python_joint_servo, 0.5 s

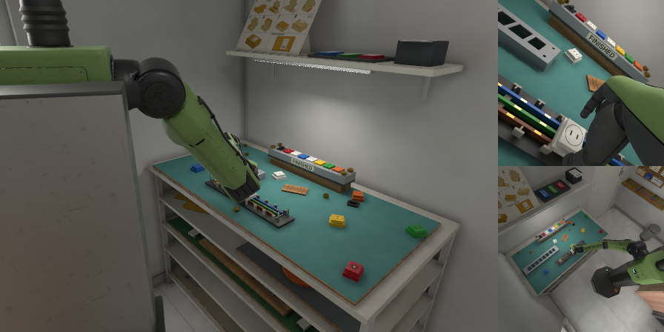R joints 9 35 87 -82 64, 479 -480 916, -3 -2 -100, 41 -91 0, 38, tips 15 10 124, 15 83 125, 7 44 74, -10 40 66. Torso joints 830. Base. Camera -598 -150 1483, 87 -28 -40, -30 -95 1
arm.servo_j([0.162, 0.603, 1.521, -1.432, 1.119])
arm.gripper.move(0.038)
arm.move_thumb(0.015, 0.010, 0.124)
arm.move_index(0.015, 0.083, 0.125)
arm.move_middle(0.007, 0.044, 0.074)
arm.move_ring(-0.010, 0.040, 0.066)
torso.move(0.830)
base.move(0.000, 0.000, 0.000)

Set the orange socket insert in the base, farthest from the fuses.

arm.servo_j([0.161, 0.603, 1.522, -1.431, 1.119])
arm.gripper.move(0.039)
base.move(-0.056, -0.003, 0.105)
